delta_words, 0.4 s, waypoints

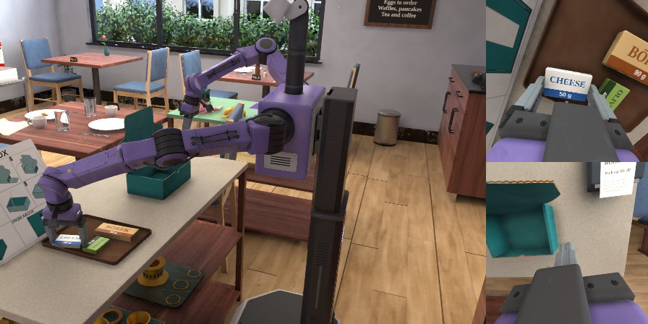R -227 538 1735, -22 98 -2, 26 7 96, 0. L -503 700 1118, 0 98 18, 100 0 -4, 84. Base. Camera 722, 1 36 93, 100 -3 0

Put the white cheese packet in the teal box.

R right 0 open 5 L up 18 tipaway 0 close 5 B500500500
